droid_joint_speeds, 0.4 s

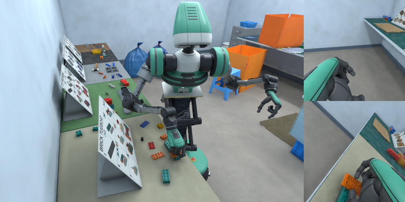R joints 36 33 -36 109 28 -76 21, 534 -124 30, 3 -5 -100, 94 35 1, 16, tips 17 25 107, 18 66 109, 7 45 63, -10 42 56, -22 42 51. L joints -24 34 54 132 75 -73 32, 375 395 153, 26 -56 -79, -91 -42 0, 33, tips 15 -14 124, 15 -79 125, 7 -44 74, -10 -41 66, -21 -39 59. Torso joints 229. Base. Camera 1203 -288 754, -86 4 -51, 5 100 0

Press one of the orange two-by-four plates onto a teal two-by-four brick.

[0.01, -0.01, 0.00, -0.02, 0.01, 0.01, -0.01, 0.99, 0.000, 0.000, 0.000, 0.000, 0.000, 0.000, 0.000, 0.000, 0.000, 0.000, 0.000, 0.000, 0.000, 0.000, 0.000, 0.00, 0.00, 0.00, 0.00, 0.00, 0.00, 0.00, 0.66, 0.000, 0.000, 0.000, 0.000, 0.000, 0.000, 0.000, 0.000, 0.000, 0.000, 0.000, 0.000, 0.000, 0.000, 0.000, 0.000, 0.000, 0.000, 0.000]
